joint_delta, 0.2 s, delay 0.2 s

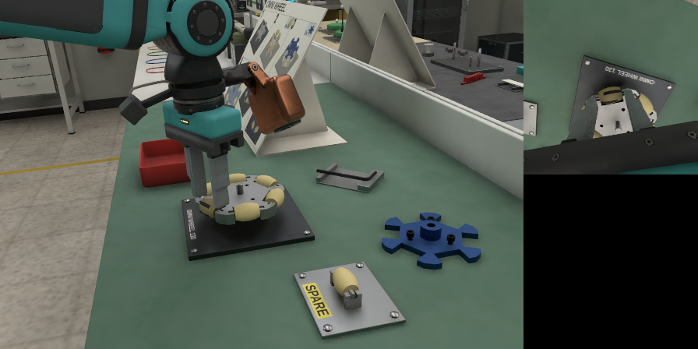R joints -3 2 102 0 76 -7, 669 33 916, 0 0 -100, -18 98 0, 40. Camera 441 -515 1194, 45 80 -40, 85 -52 -6

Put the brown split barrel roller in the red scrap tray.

R500501507500492500500
